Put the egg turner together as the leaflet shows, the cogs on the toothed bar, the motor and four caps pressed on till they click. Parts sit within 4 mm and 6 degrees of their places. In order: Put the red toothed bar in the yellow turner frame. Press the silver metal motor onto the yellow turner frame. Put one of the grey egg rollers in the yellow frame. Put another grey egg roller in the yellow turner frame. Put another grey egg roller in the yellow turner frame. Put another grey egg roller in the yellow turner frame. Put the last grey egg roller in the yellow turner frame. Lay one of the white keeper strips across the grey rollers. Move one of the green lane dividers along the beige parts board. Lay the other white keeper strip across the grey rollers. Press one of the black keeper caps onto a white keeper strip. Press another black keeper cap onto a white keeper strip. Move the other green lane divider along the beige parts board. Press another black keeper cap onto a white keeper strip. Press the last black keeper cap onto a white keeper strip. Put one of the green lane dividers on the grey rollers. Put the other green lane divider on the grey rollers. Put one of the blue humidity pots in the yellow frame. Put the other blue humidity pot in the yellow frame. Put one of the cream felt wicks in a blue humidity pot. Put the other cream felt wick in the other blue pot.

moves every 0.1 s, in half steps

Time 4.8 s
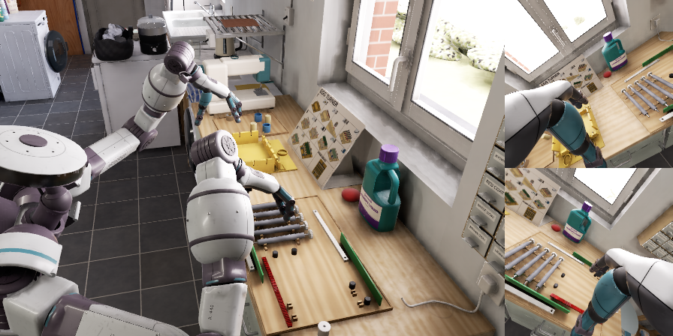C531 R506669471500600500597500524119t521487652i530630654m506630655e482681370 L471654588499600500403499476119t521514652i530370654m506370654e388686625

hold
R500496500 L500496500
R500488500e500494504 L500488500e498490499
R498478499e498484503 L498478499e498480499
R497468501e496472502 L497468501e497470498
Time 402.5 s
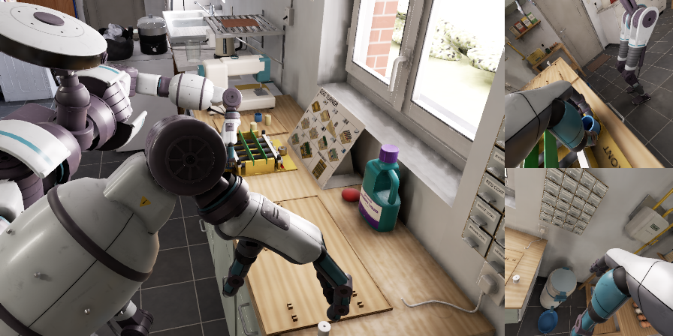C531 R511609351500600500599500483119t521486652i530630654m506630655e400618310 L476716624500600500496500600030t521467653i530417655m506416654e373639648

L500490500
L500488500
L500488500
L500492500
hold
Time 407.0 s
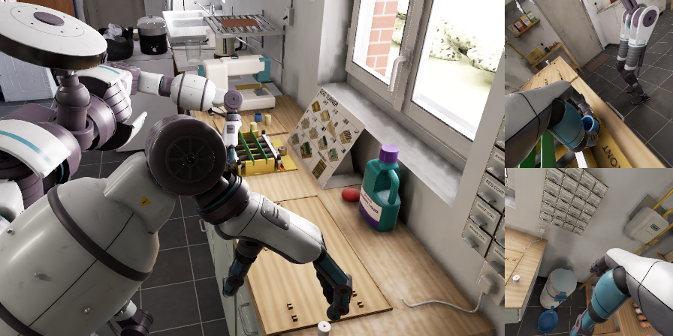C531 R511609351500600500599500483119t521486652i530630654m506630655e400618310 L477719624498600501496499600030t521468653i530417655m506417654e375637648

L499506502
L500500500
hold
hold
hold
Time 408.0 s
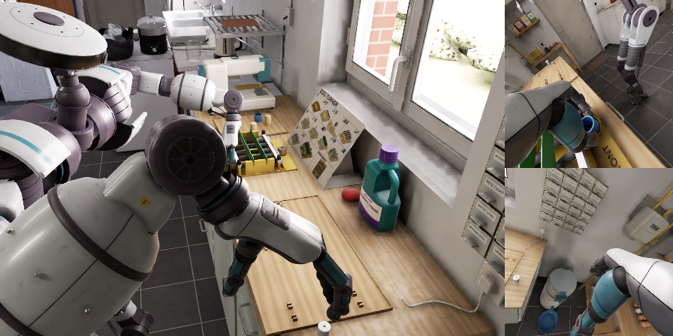C531 R511609351500600500599500483119t521486652i530630654m506630655e400618310 L477719624498600501496499600032t522469653i530416655m505417654e375637648

hold
Lt500501500i500499500m500498500
Li500499500
Lt500504500i500495500m500495500
Lt500505500i500493500m500495500
Lt500504500i500495500
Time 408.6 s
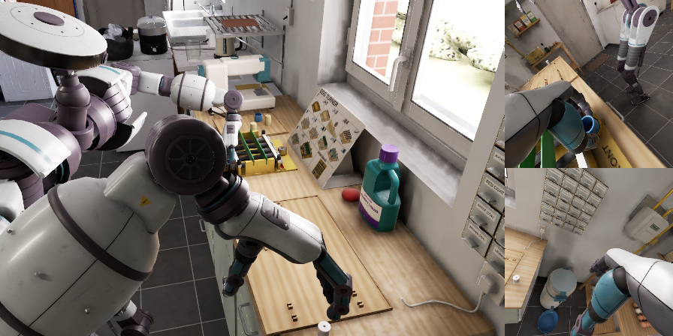C531 R511609351500600500599500483119t521486652i530630654m506630655e400618310 L477719624498600501496499600041t521473653i530411655m505411654e375637648

hold
hold
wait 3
L499488502
L499474502
L501448503
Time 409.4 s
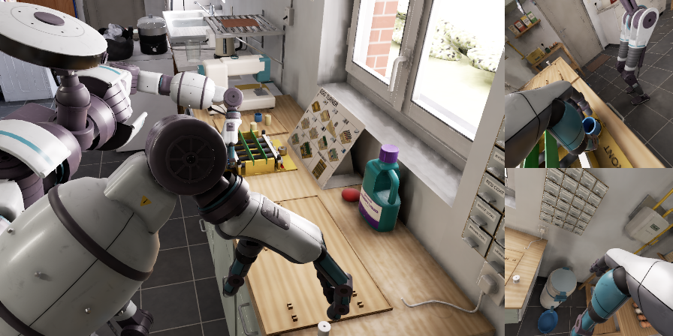C531 R511609351500600500599500483119t521486652i530630654m506630655e400618310 L477715624498600501496499600045t521475653i530409655m505410654e374637648

L503428507499496502500t500501500i500499500m500498500e489500498
L506418523499486502500t500505500i500496500m500495500e483500496
L511424543500474500500e483500496
L514452559500466500500t500503500e482506495
L519476567500462500500
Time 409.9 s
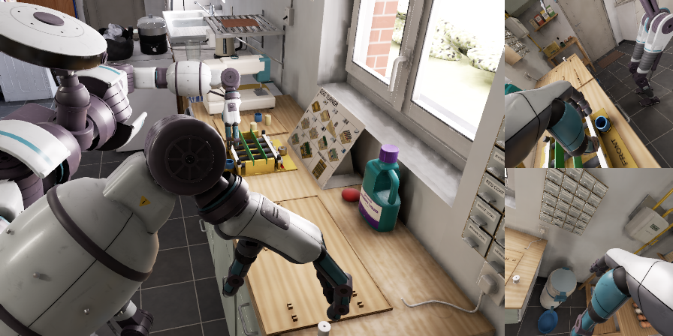C531 R511609351501600500599499483119t521486652i530630654m506630655e400618310 L479698633498600500477500597053t521479653i530405655m505405654e370637647

L517498573500460500500
L518500571500460500500
L518500569501462498500e492506497
L518500569503462499500e491508496
L518500569503460499500e492504497
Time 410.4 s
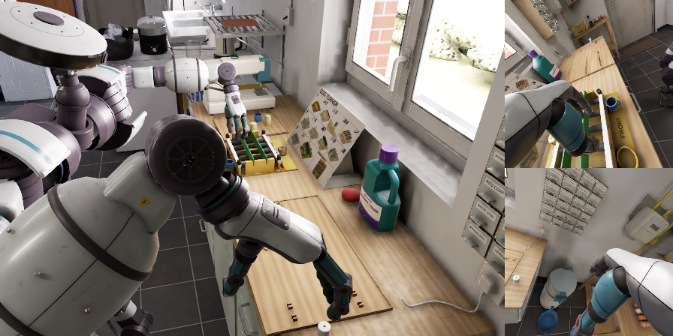C531 R511609351500600500599500483119t521486652i530630654m506630655e400617310 L484698652498600499445499584053t521479653i530405655m505405654e368638647

L518502569501460498500e494502498
L517502570501460498500e494502498
L518500571503460499500
L519500570503462499500
L518502569503462499500
